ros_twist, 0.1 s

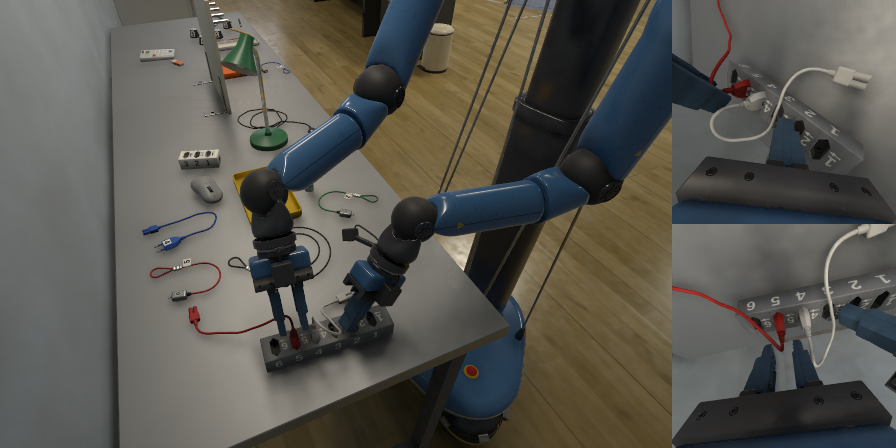R 640 42 92, 19 54 -82, -95 32 0, 26. L 547 74 50, 57 -3 -82, -82 5 -57, 0. Base. Camera 798 387 664, -43 -59 -68, -80 60 -1

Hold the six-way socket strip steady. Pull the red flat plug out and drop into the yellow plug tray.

right_twist: {linear: {x: -0.001, y: 0.002, z: -0.098}, angular: {x: 0.00, y: 0.00, z: 0.00}}
right_gripper: {position: 0.026}
left_twist: {linear: {x: -0.006, y: -0.003, z: -0.038}, angular: {x: 0.00, y: 0.00, z: 0.00}}
left_gripper: {position: 0.000}
cmd_vel: {linear: {x: 0.000, y: 0.000}, angular: {z: 0.00}}
